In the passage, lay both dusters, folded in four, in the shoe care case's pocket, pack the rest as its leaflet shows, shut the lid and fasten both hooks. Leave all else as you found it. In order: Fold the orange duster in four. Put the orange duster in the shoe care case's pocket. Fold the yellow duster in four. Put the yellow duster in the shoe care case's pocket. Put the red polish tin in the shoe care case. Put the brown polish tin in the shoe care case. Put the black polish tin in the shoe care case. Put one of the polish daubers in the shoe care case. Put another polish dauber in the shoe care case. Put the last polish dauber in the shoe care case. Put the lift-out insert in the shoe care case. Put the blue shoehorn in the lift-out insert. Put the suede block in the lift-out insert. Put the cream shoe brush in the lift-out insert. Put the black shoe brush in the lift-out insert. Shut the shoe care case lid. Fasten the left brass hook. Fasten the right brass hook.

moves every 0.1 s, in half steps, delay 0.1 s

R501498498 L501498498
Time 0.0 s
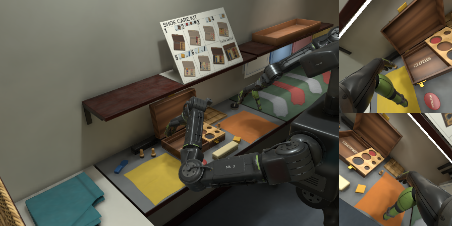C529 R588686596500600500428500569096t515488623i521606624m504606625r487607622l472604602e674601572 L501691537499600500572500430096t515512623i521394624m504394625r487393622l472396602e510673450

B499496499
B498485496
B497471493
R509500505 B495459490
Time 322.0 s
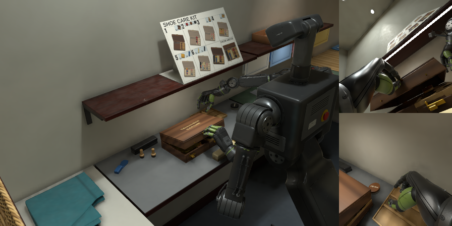C529 R534710638457583464422486561022t515521624i515573625m507544574r490540566l478539560e644662615 L534700560435517574511598487001t516463623i521448625m503448625r487447623l473450609e542708450

Re503518505 Le500532497
R500496497e500516503 L504496495e500526500
R500498497e500512503 Le500520500
R500498497e499506502
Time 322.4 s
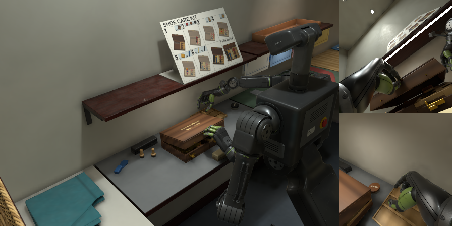C529 R534710638457583464422486561022t515521624i515573625m507544574r490540566l478539560e645666616 L534700560435517574511598487001t516463623i521448625m503448625r487447623l473450609e542715449

hold
hold
hold
L502496497t502480492
R501498496503496500500 L498496499t501490497i499504499m501504498
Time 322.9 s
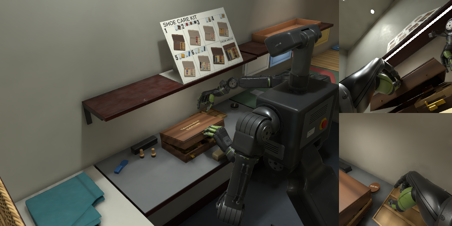C529 R534711638457583464422486561022t515521624i515573625m507544574r490540566l478539560e645667616 L534700560435517574511599487001t516463623i521448625m503448625r487447623l473450609e542716449

R499498494506490499500 L497496500t500501500i500499500m500499500r500499500
R496496492511484499500 L497496500t500502500i500498500m500498500r500497500l500497500
R495498491515478497500 L496498502t500504500i500496500m499496500r500495500l500495500
R494498488518474497500 Lt500507500i500490500m500489500r501492499l499486500
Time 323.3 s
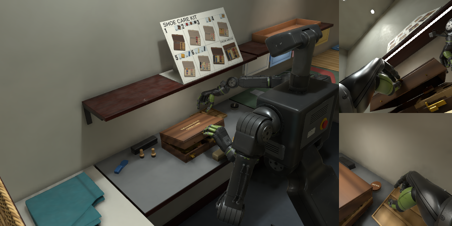C529 R534711637461586466417483553022t515521624i515573625m507544574r490540566l478539560e644667616 L534699561435517574511599487005t516466623i521446625m503446625r487445622l473449609e542716450

R494496488520472498500 Lt499508500r500491499l500489500
R494496485520472498500 Lt499507500i500493500l500493500
R494496485518472497500 Lm501498500l500495500
R494496488518472497500 Lt500502501r500499500
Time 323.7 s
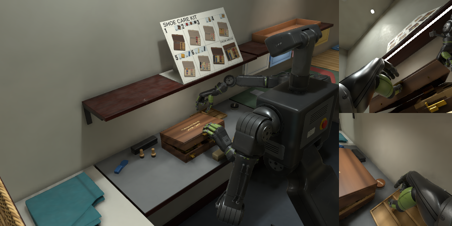C529 R533711635470591471407480531022t515521624i515573625m507544574r490540566l478539560e640668615 L534700561435517574511599487025t515476624i521436625m503436625r487436621l472437609e542716450

R493498487520472498500 L500498497t500500501
R487500484518472499500 Lt500498500
R478502483517470498500 Lt500497500
R469508481516470500500 L500498497500498500500t500496500
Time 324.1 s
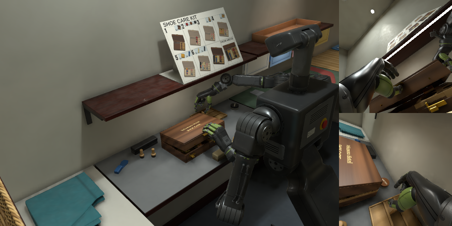C529 R530711632477595478403478507022t515521624i515573625m507544574r490540566l478539560e635668615 L534700561435517574511599487027t515477625i521436625m504436625r487435621l472433609e542716450

R465510477516470500500 Lt500496500
R462510477516470500500 L501498498500500500500t499495499
R461508479516470500500
R463510478516470500500 Lt499495499
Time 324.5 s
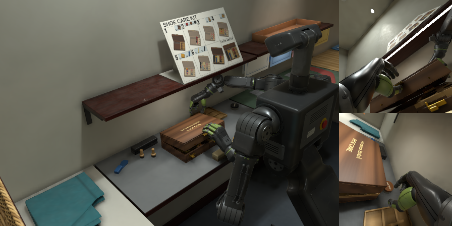C529 R522714628482597484404479482022t515521624i515573625m507544574r490540566l478539560e623668612 L534700561435517574511598487025t515476625i521436625m504436625r487435621l472433609e542716450

R467510481513474500500 Lt500495499
R476506486510482500500
R488502490507488501500 Lt500495499
R497500495
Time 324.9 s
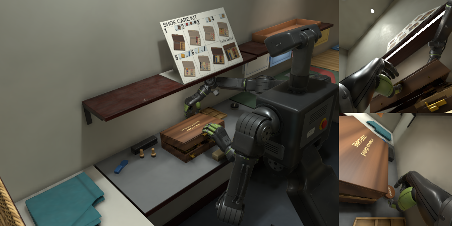C529 R516716625485598489409482464022t515521624i515573625m507544574r490540566l478539560e610667607 L533700561435517574511598487024t515474624i521436625m504436625r487435621l472433609e542716450

hold
Lt500495500
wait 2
Rt500497501i501505501m499500504
Rt500487502i501516502m499502520
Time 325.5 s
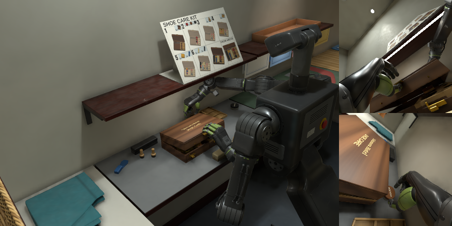C529 R516717624485598490409482462022t515521624i515573625m507544574r490540566l478539560e609666606 L533700561435517574511599487022t515472625i521436625m504436625r487435621l472433609e542716450

Rt500475500i504522501m498523541
Rt500472498i506523499m500555544 Lt499497499
Rt500480497i506517497m501553527
Ri505510498m502538507
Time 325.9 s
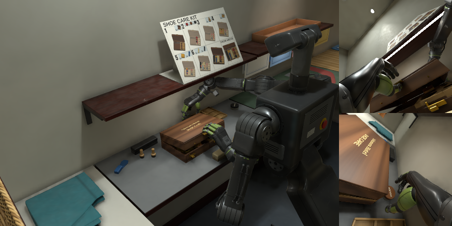C529 R516717624485598490409482462069t515498625i519596627m504567618r490540566l478539560e609666606 L533700561435517574511599487021t515472625i521436625m504436625r487435621l472433609e542716450

Rm501516500 Lt500498499
hold
Rt500505501i500495501m500493500
R500498497501498498500t500511502i500488501m500489500 Lt500499499
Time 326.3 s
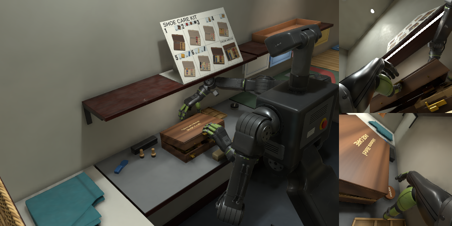C529 R516717624485598490409482462096t515488623i524605625m506606626r490540566l478539560e609666606 L533700561435517574511599487022t515472624i521436625m504436625r487435621l472433609e542716450

R498500496504498498500t500515501m500489500
R495502493507496495500t500512500i500493499m500489500
R493506492508496493500t500508500i500493499m500496500
R492506491509496492500t500504500i500497500m500495500 Lt500499500
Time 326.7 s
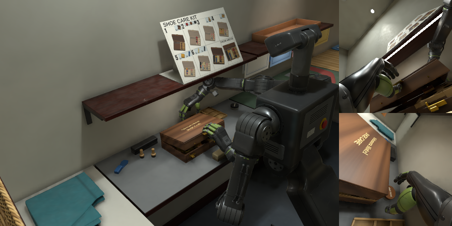C529 R515717624487599492409485460074t515503625i524592626m506592626r490540566l478539560e607666605 L533700561435517574511599487022t515473624i521436625m504436625r487435621l472433609e542716450

R493506492509496492500i500496500m500497500
R493506492509494492500t500503500i500501500m500498500
R495508493508496493500t500500499i500498500m500498500
R495508493505498497500t500503500m500497500l501500499
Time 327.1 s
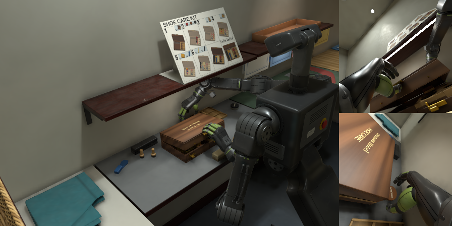C529 R513719623494600498410493456065t515508625i523587626m506587626r490540566l478539560e602664603 L533700561435517574511599487022t515473624i521436625m504436625r487435621l472433609e542716450

R498508496504498498500t500499500m500499500l501500500
R501508498 Lt500499500
R503508500
R501508498
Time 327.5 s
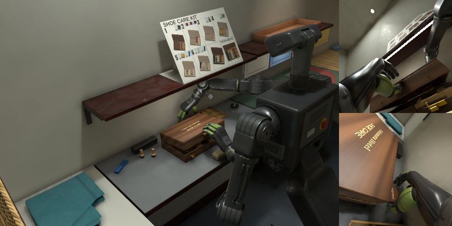C529 R513722622496600501411497455063t515508625i523586626m506586626r490540566l479539560e600664601 L533700561435517574511599487022t515473624i521436625m504436625r487435621l472433609e542716450

R500508497
R501506498 Lt501499500
R501502498
Lt501499501
